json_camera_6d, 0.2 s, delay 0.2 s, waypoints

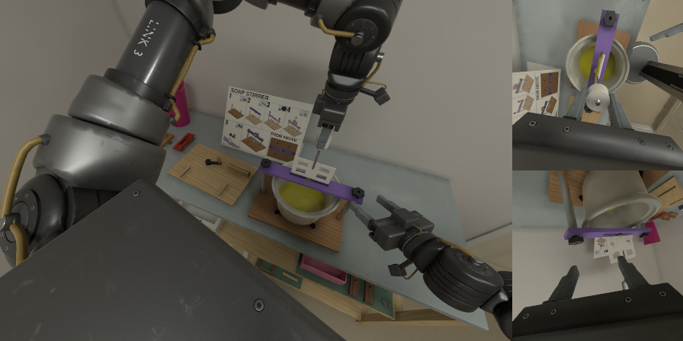R 296 88 496, -21 -45 87, -97 18 -15, 71. L 180 -85 506, 0 63 78, -40 71 -58, 37. Base. Head 37 51. Camera 719, 0 -63 -78
{"right": {"position": [0.296, 0.088, 0.496], "rotation": [0.091, 0.875, 0.476, -0.972, 0.181, -0.147], "gripper": 0.071}, "left": {"position": [0.180, -0.085, 0.506], "rotation": [0.915, 0.314, -0.252, -0.403, 0.711, -0.577], "gripper": 0.037}, "base": [0.000, 0.000, 0.000], "head": [0.641, 0.887]}

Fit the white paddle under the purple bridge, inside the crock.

{"right": {"position": [0.295, 0.088, 0.496], "rotation": [0.086, 0.878, 0.471, -0.974, 0.174, -0.145], "gripper": 0.071}, "left": {"position": [0.181, -0.038, 0.564], "rotation": [0.915, 0.315, -0.252, -0.404, 0.710, -0.577], "gripper": 0.000}, "base": [0.000, 0.000, 0.000], "head": [0.634, 0.881]}
